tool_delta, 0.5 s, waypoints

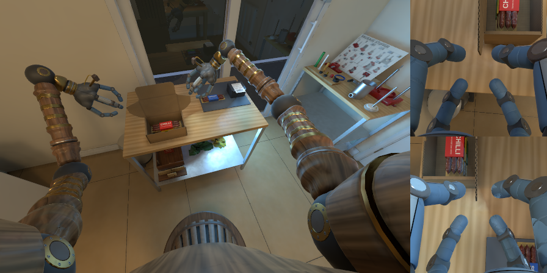R -68 534 722, -63 76 -18, 31 46 83, 56, tips 0 -38 179, 38 0 179, 0 37 179, -38 0 179. L -483 537 595, 56 78 26, 76 -37 -53, 56, tips 0 38 179, 38 0 179, 0 -38 179, -37 0 178. Base. Camera 757, 0 81 59, 100 0 0

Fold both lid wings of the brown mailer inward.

R499500500500500500501t500499500i500500500m500500500r499500500 L513504505488497500500i500500500m500500500r500500500 B500500500
